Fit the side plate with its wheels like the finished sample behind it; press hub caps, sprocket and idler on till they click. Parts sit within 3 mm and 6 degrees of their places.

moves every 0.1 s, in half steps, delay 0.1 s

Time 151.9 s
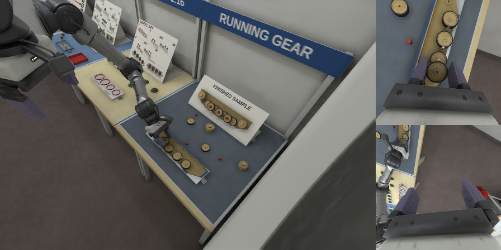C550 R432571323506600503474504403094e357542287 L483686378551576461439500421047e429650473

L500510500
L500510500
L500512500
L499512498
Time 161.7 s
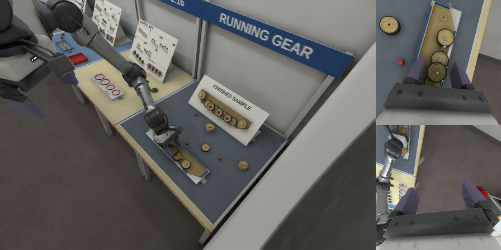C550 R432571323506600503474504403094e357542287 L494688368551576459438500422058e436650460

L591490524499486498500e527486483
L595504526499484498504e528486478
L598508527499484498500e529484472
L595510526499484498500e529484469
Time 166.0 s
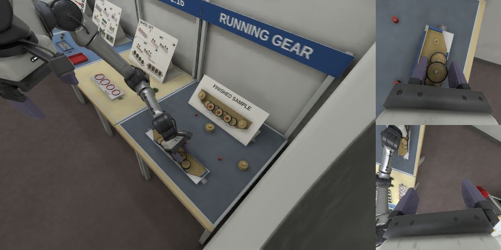C550 R432571323506600503474504403094e357542287 L504685357552574457437500423047e441649448

hold
L500502500
L500504500
L500506500
L500508500
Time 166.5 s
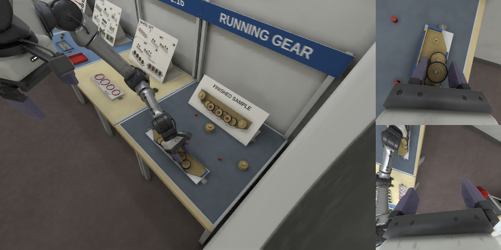C550 R432571323506600503474504403094e357542287 L504685357552574457437500423047e441649448

L501510502
L501512502
L500510500
L500512500
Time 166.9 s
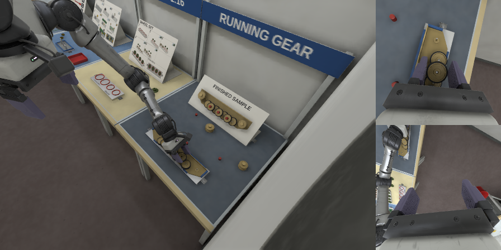C550 R432571323506600503474504403094e357542287 L504687357552574457436500423047e440650448

L502510499
L500510500
L500508500
L500510500
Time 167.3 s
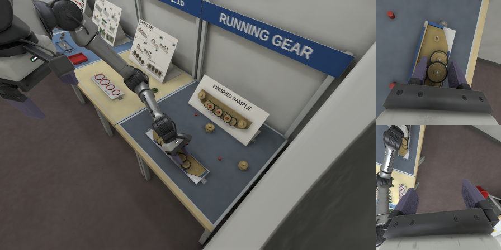C550 R432571323506600503474504403094e357542287 L504689357552574457436500423047e440650448

L500508500
hold
hold
L500500500500500500511
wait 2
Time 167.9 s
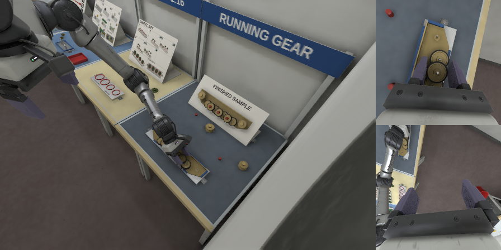C550 R432571323506600503474504403094e357542287 L504691357552574457437500423047e440650447

hold
hold
hold
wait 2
L501482502501496502500
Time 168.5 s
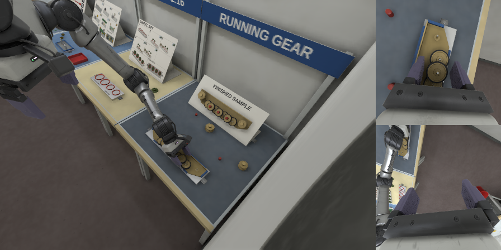C550 R432571323506600503474504403094e357542287 L504691357552574457437500423058e440650447

L502466506501490502500
L508464519500478503500e492504499
L512476534499468506495e485510497
L511488542501462507500
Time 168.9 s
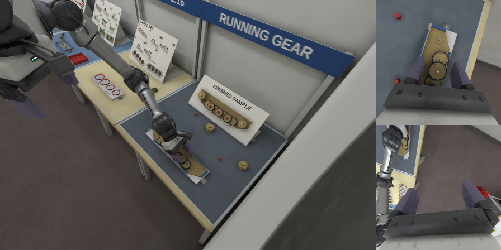C550 R432571323506600503474505403094e357542287 L505685359554575462443499418058e439650448

L511498542503462507490
L513502541502462506500
L511506540502462506495
L508510539502462506500
